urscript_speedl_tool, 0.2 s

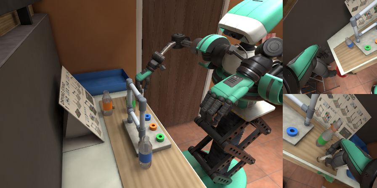R 11 524 927, 1 100 0, -94 1 -34, 5, tips 16 33 125, 23 53 125, 7 54 126, -10 41 64, -22 39 58. L 229 321 424, 0 100 0, 94 0 34, 60, tips 15 -9 124, 21 -84 126, 4 -84 126, -13 -85 122, -27 -87 109. Camera 639, 0 51 86, 100 -1 0

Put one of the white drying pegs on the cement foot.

speedl(in_tool([-0.001, 0.001, -0.018, 0.00, 0.00, 0.00]), a=5) # right
rq_move(255) # right
set_thumb([0.000, 0.000, 0.000]) # right
set_index([0.000, 0.000, 0.000]) # right
set_middle([0.000, 0.000, 0.000]) # right
set_ring([0.000, 0.000, -0.009]) # right
set_little([0.000, 0.008, -0.008]) # right
speedl(in_tool([0.000, 0.000, 0.000, 0.00, 0.00, 0.00]), a=5) # left
rq_move(97) # left
set_thumb([0.000, 0.000, 0.000]) # left
set_index([0.000, 0.000, 0.000]) # left
set_middle([0.000, 0.000, 0.000]) # left
set_ring([0.000, 0.000, 0.000]) # left
set_little([0.000, 0.000, 0.000]) # left
